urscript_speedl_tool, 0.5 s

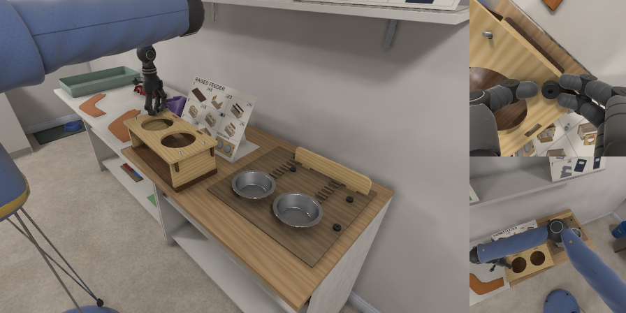R -365 530 1163, 1 100 0, 17 0 98, 27, tips 0 -25 159, 15 24 160, -15 24 160. Base. Camera 685, 0 56 83, 100 0 0

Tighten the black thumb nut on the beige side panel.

speedl(in_tool([-0.007, 0.003, 0.000, -0.01, 0.00, -1.88]), a=5)
rq_move(211)
set_thumb([0.000, 0.000, 0.000])
set_index([0.000, 0.000, 0.000])
set_middle([0.000, 0.000, 0.000])
set_base([0.000, 0.000, 0.000])
